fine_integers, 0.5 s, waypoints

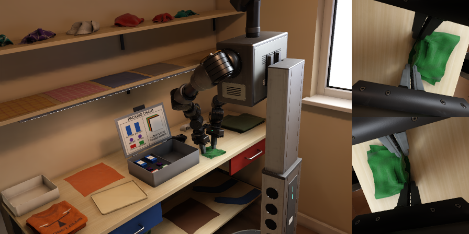R 393 -161 796, 2 23 -97, 98 -19 -3, 4. L 409 -79 796, -6 -19 -98, -98 19 2, 4. Base. Camera -671 1396 1746, 61 -70 -36, -77 -63 -7
39300,-16073,79600,-22918,-18832,-2378,412,40917,-7901,79621,18930,-22936,1614,449,0,0,0

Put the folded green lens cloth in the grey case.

36941,-15362,87362,-23061,-18993,-2601,607,38651,-6994,87446,18996,-23060,1806,585,-3,0,-1
